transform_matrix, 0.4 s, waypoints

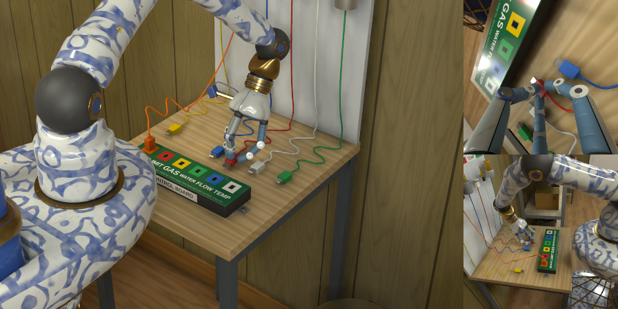R 455 -40 769, -50 2 -86, 86 3 -50, 12, tips 0 -9 145, 15 6 145, -15 6 145. Camera -647 -910 1717, 65 52 -56, 62 -78 0
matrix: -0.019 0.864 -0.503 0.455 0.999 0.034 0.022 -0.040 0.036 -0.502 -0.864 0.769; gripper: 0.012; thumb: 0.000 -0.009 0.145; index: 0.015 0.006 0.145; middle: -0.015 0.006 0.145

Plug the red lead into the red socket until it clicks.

matrix: -0.347 0.888 -0.301 0.443 0.903 0.403 0.149 -0.038 0.253 -0.220 -0.942 0.834; gripper: 0.000; thumb: 0.000 -0.006 0.143; index: -0.003 0.003 0.136; middle: 0.002 0.002 0.136
